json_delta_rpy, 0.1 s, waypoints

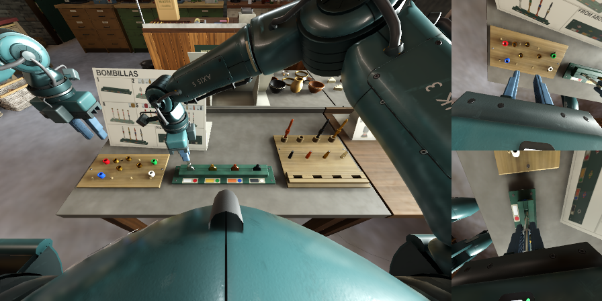R 405 128 115, 0 0 -100, 99 13 0, 14. L 420 377 190, 0 1 -100, 0 -100 -1, 30. Base. Head 0 50. Camera 106 0 492, 64 0 -77, 0 -100 0

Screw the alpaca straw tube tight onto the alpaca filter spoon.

{"right": {"position": {"x": -0.1, "y": 0.4, "z": -0.2}, "rotation": {"roll": 0.0, "pitch": 0.0, "yaw": 11.8}, "grip": 0.26}, "left": {"position": {"x": 0.4, "y": -0.2, "z": -0.3}, "rotation": {"roll": -0.3, "pitch": 0.1, "yaw": 0.1}}, "base": {"forward": 0.2, "left": 0.2, "turn_left": 0.0}, "head": {"pan": 0.0, "tilt": -0.2}}
